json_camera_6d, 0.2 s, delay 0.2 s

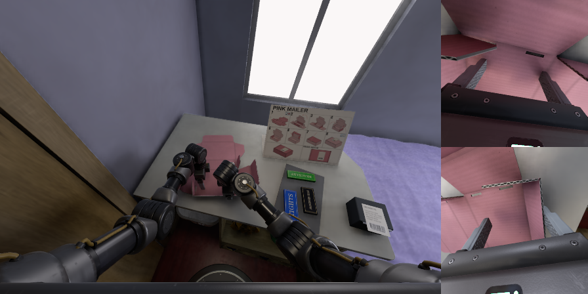R 43 192 797, 11 47 88, 1 88 -47, 92. L -89 164 876, 8 66 75, 0 -75 66, 99. Base. Head 0 49. Camera 780, 0 -66 -75
{"right": {"position": [0.043, 0.192, 0.797], "rotation": [0.994, -0.059, -0.094, 0.008, 0.883, -0.469], "gripper": 0.092}, "left": {"position": [-0.089, 0.164, 0.876], "rotation": [-0.997, 0.056, 0.057, -0.004, -0.751, 0.661], "gripper": 0.099}, "base": [0.000, 0.000, 0.000], "head": [0.000, 0.851]}

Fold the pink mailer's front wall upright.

{"right": {"position": [0.043, 0.192, 0.831], "rotation": [0.994, -0.057, -0.088, -0.012, 0.777, -0.629], "gripper": 0.091}, "left": {"position": [-0.090, 0.179, 0.887], "rotation": [-0.996, 0.054, 0.070, 0.006, -0.749, 0.663], "gripper": 0.100}, "base": [0.000, 0.000, 0.000], "head": [0.003, 0.850]}
